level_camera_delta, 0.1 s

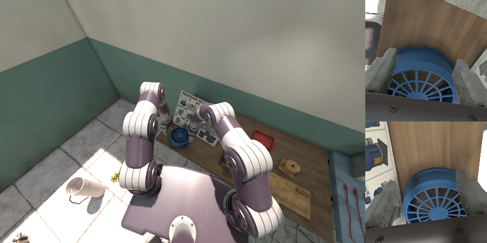R 82 787 416, 1 100 0, -45 0 -89, 80. L -113 818 495, 0 100 0, 36 0 93, 80. Base. Camera 914, 0 82 57, 100 0 0

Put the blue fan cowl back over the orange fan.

R491526504501488501500 L500500500 B500500500
